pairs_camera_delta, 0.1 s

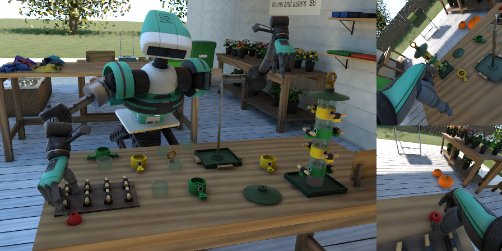R -315 216 907, 40 90 16, -28 29 -91, 32, tips 15 14 124, 15 79 125, 6 44 74, -10 40 66, -21 39 60. L 362 -209 1343, -3 95 30, -7 -31 95, 72, tips 15 12 123, 15 -106 124, 6 -43 74, -10 -40 66, -21 -39 60. Base. Camera 546, 3 -95 -31

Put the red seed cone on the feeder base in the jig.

R: position x=+0 y=+1 z=+0 grip=-1 thumb thumb_x=+0 thumb_y=+0 thumb_z=+0 index index_x=+0 index_y=+0 index_z=+0 middle middle_x=+0 middle_y=+0 middle_z=+0 ring ring_x=-1 ring_y=+0 ring_z=+0 little little_x=+0 little_y=+0 little_z=+0 | L: position x=+0 y=+0 z=+0 grip=-1 thumb thumb_x=+0 thumb_y=+0 thumb_z=+0 index index_x=+0 index_y=+0 index_z=+0 middle middle_x=+0 middle_y=+0 middle_z=+0 ring ring_x=+0 ring_y=+0 ring_z=+0 little little_x=+0 little_y=+0 little_z=+0 | base forward=+0 left=+0 turn_left=+0.0
